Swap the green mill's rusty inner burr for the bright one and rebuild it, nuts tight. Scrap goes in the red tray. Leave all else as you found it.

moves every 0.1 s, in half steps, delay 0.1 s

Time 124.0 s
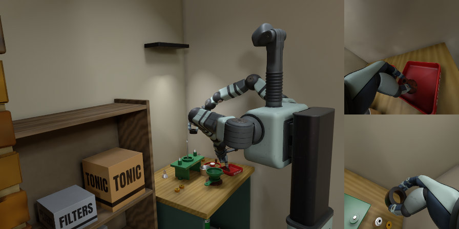C511 R530604641479596482435500576045t512512604i520569605m505570605r492537547e613529596 L576655606529596501504500400006t513474605i513448605m505462553r492463547e528563537

L501496496t500503500i500498500
L501486496t500507500i500493500m500501502r500501502
L500472498t499510499i499489500m500502504r500502505
L497450497502498500500t499507500i499492500m500500505r500502506
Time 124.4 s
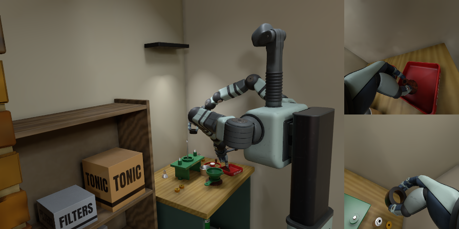C511 R530604641479596482435500576045t512512604i520569605m505570605r492537547e613529596 L576653606529596501504500400012t513478605i513444605m505463554r492464548e528562537

L491428496502494500500t500503500i500496500m500500505r500502506e482454485
L478410495500492500500m500500505r500501504e477444478
L466404493500492500500i500501500m500500504
L453406492500492500500m500500503
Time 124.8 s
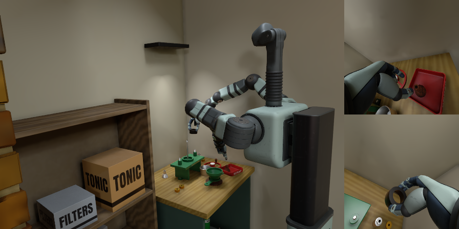C511 R530604641479596482435500576045t512512604i520569605m505570605r492537547e613529596 L572637606529596503508500400020t513483604i513438605m505464560r492466554e525552534

L443412490500492500500r500500501
L434420490500492500500
L426426490500490500500
L420436489500492500500
